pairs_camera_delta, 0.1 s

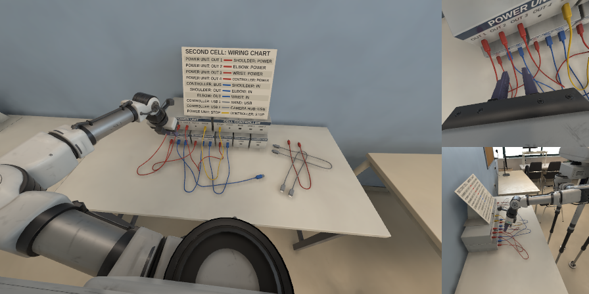R -230 -65 695, 7 34 94, 98 17 -13, 28. Base. Head 5 49. Camera 633, 0 -66 -75

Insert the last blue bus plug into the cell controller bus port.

position x=+23 y=+37 z=-29 rotation rx=-0.5 ry=+6.3 rz=+6.4 | base forward=+0 left=+0 turn_left=+0.0 | head pan=-0.1 tilt=+0.0
